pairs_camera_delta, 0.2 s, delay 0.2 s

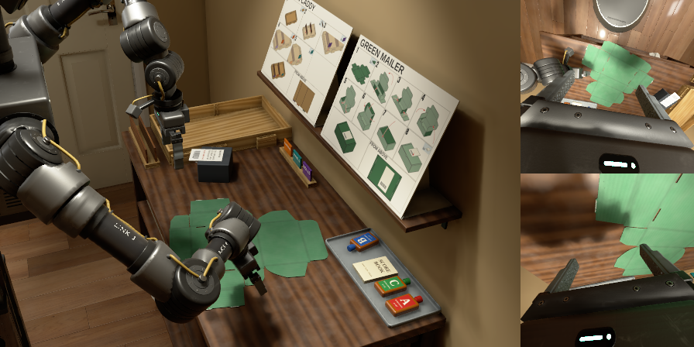R -26 262 1583, 27 62 74, -52 -55 65, 110. L -210 -53 1461, 0 83 55, -36 -51 78, 110. Base. Camera 1969, 0 -84 -55

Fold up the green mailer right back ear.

R: position x=-5 y=-32 z=+32 rotation rx=-3.3 ry=-1.8 rz=-7.8 | L: position x=+0 y=+0 z=+0
